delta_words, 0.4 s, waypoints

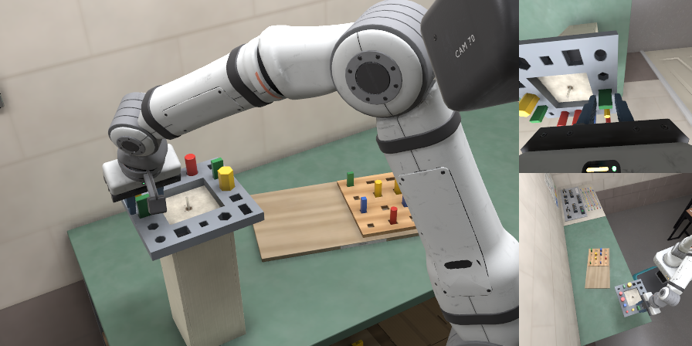R -237 606 820, -20 89 40, -90 0 -44, 33. Camera 1738, -4 56 83, 100 7 0

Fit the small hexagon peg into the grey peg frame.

R up 12 tipaway 0 close 2
